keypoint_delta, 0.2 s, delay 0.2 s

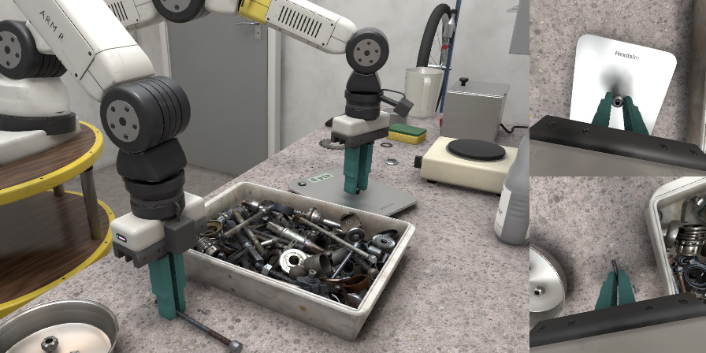R -126 390 473, 2 100 -2, 61 0 79, 6. L 180 366 804, 0 100 0, -80 0 -60, 21. Camera 403, 0 40 92, 100 0 0

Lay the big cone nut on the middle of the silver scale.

R500501500485499482514499520 L500502499484500490514500513
